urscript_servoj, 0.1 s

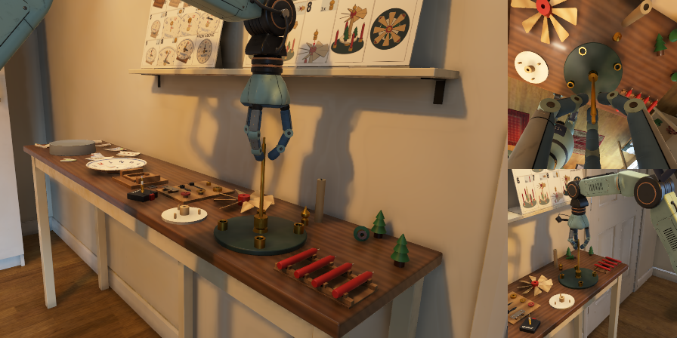R joints 11 18 75 3 75 89, 520 -91 174, 0 0 -100, -17 -99 0, 16, tips 0 -15 146, 15 9 147, -14 8 146. Torso joints 124. Base. Camera -22 -582 305, 71 67 -22, 69 -72 4
servoj([0.1857, 0.3127, 1.3077, 0.0440, 1.3176, 1.5502])
rq_move(225)
set_thumb([0.000, -0.015, 0.146])
set_index([0.015, 0.009, 0.147])
set_middle([-0.014, 0.008, 0.146])
set_torso([0.124])
set_base([0.000, 0.000, 0.0000])

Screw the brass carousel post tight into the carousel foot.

servoj([0.1893, 0.3134, 1.3067, 0.0522, 1.3192, 1.0560])
rq_move(224)
set_thumb([0.000, -0.016, 0.146])
set_index([0.014, 0.008, 0.147])
set_middle([-0.015, 0.009, 0.147])
